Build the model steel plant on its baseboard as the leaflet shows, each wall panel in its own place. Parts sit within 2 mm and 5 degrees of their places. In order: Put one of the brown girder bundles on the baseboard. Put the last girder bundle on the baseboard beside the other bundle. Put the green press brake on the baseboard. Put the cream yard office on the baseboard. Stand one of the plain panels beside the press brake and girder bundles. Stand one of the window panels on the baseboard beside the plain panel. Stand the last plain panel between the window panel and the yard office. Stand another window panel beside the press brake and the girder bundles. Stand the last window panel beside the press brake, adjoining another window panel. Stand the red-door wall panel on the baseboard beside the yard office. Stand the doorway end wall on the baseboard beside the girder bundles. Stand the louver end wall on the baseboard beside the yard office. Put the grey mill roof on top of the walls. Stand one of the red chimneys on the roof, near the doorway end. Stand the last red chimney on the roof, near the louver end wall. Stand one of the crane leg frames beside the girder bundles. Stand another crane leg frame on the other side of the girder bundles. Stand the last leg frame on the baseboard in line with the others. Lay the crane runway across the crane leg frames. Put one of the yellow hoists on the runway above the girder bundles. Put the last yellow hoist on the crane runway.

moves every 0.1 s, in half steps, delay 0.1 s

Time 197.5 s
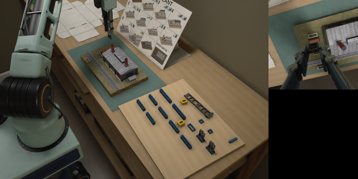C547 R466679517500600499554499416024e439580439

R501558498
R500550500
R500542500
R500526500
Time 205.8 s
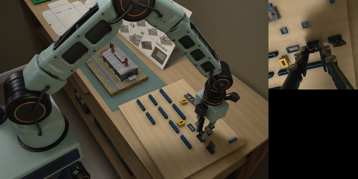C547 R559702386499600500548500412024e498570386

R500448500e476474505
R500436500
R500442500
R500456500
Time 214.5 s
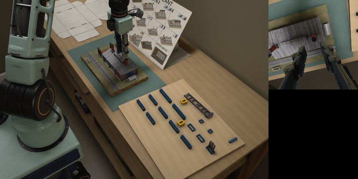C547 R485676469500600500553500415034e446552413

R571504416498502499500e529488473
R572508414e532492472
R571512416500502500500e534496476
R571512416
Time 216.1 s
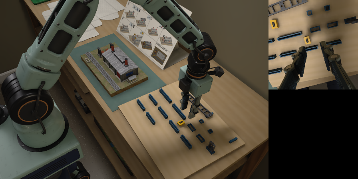C547 R547686396498600500549501413034e482556389

R568514417499502497500
R565514422
R557512433
R542516450
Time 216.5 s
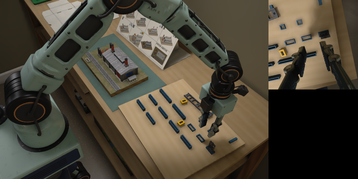C547 R561689379499600500548501412034e493563382

R522524473
R508526491
R501516498
R500506500
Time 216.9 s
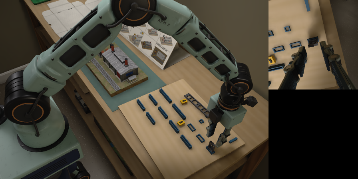C547 R566694374499600500548501412034e498568379

hold
hold
hold
R500518500
R499536502
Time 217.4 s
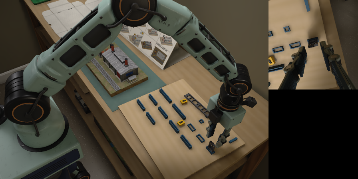C547 R566694374499600500548500412034e499568379

R499542502
R500536500
R500520500
hold
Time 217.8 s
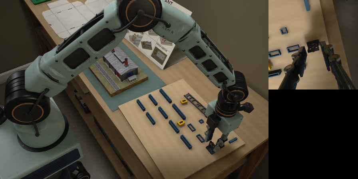C547 R566702374499600500548500412034e502573379

hold
R500498500500500500465
hold
hold
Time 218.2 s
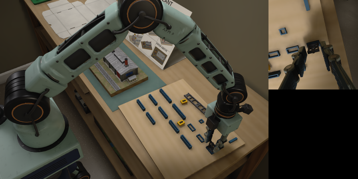C547 R566703374499600500548500412031e502573379

hold
R500498500
R500486500
R500474500
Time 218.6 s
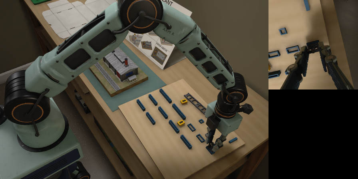C547 R566702374499600500548500412024e502573379

R500466500
R498468499
R500478500
hold
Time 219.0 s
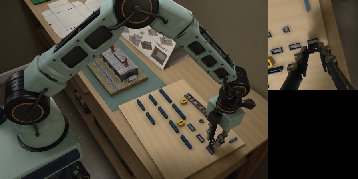C547 R566696374500600500548500412024e499569379

R500500500
hold
R498498499
R495488504
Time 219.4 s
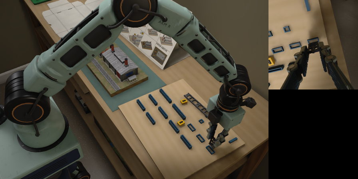C547 R566695374499600500548500412024e499569379

R489478512
R471478530
R452486548
R437488563
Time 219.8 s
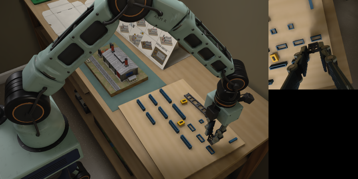C547 R562692377500600500548500412024e496565380

R430488570500498500500
R426488573
R424486572e448470535
R426486573e447474532
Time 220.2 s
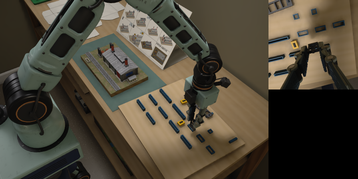C547 R547689392500600500549500413024e485557387

R425488575501498503500e447476528
R426488573
R426486573
R426486573500498500500
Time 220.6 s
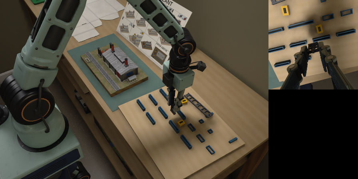C547 R531686408500600500550500413024e473552393

R423486574
R423488574
R425488575501498503500
R423488574
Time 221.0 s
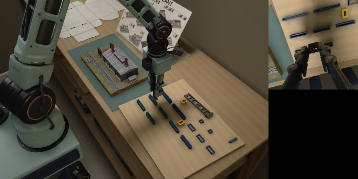C547 R515683423501600500550499414024e462548397

R426486573
R426486573
R425486575500498500500
R423488574
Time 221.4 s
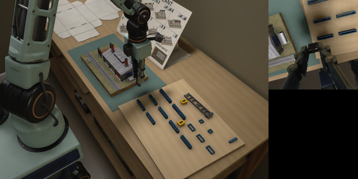C547 R498680439500600499551499414024e452546401

R423492574502498501500
R423496574
R426498573
R423500574500498500500
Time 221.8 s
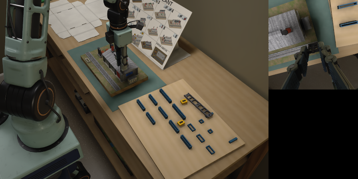C547 R482678456500600499552499415024e444547405

R423500574
R425500575502498501500e464518535
R426502573
R423502574
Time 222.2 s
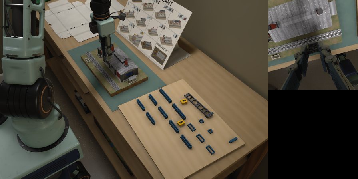C547 R465678472500600499553499415024e437550412

R423504574500498500500
R427518571
R432536567
R440552558
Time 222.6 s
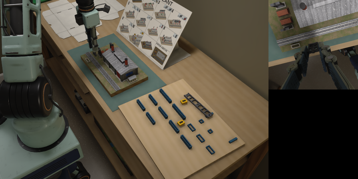C547 R449680487501600498554498416024e430557421

R451558546
R471554530
R488542514
R498526503
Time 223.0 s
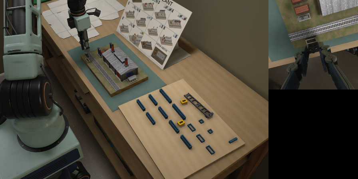C547 R438691498501600498554498416024e425567431

R500512500502498501500
R500504500
hold
hold
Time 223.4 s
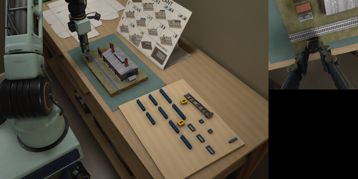C547 R438695498500600500555500416024e426569432

hold
R502504501
R503508502
R502510501
R500508500
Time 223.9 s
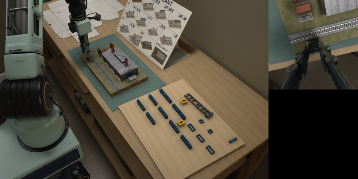C547 R438696498500600499555499416024e426569433

R501506498
R500506500
R500506500
R500506500
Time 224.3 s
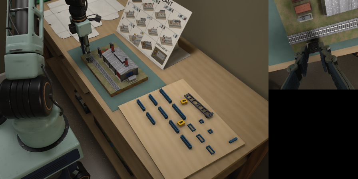C547 R438698498500600500555500416024e426570433

R500508500
R500506500
hold
hold
R500502500500502500510
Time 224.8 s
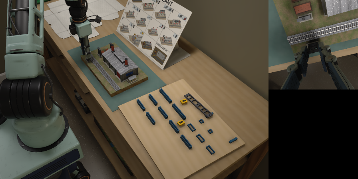C547 R438699498500600500555499416024e426571434

R500502500500502500507
hold
hold
R500488500
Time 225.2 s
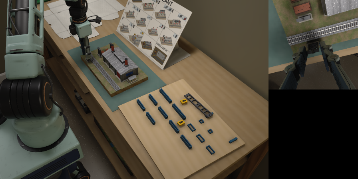C547 R438699498500600499554499416032e426571434

R500470500
R509452496500498500503
R523442488
R544444475500496500500
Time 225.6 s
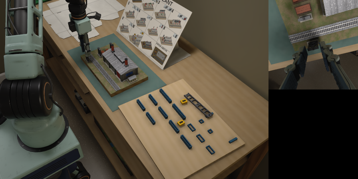C547 R439693498500600500554500416033e426568431

R566458462500490500500
R579470455500482500500
R585474452497474501500
R585474452497468501500
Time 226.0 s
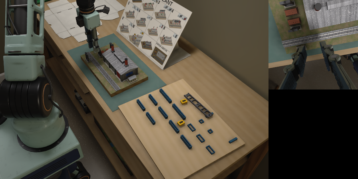C547 R452684490500600500561500421035e433559424

R588474451498466499500
R586478450498466499500
R586480450497466501500e537488475
R586488450497464501500
